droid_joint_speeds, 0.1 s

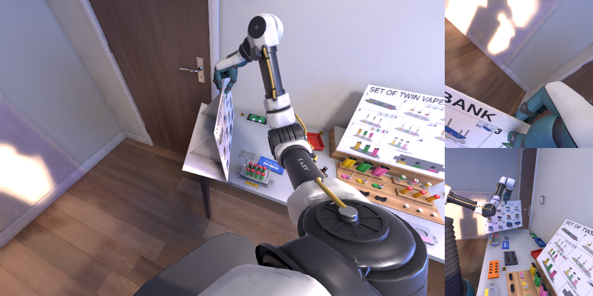R joints 55 37 93 68 -109 -24, 544 -351 335, 6 6 -100, 70 71 9, 0, tips 15 37 124, 24 49 125, 6 52 125, -10 43 56, -22 42 50. Torso joints 348. Base. Head -32 47. Camera 77 -48 646, 55 -36 -75, -53 -85 2

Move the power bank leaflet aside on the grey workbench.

[-0.14, 0.10, -0.15, 0.00, 0.19, -0.20, 1.00, 0.000, 0.000, 0.000, 0.000, 0.000, 0.000, 0.000, 0.000, 0.000, 0.000, 0.000, 0.000, 0.000, 0.000, 0.000, 0.000, 0.000, 0.000, 0.00, 0.00, 0.00]
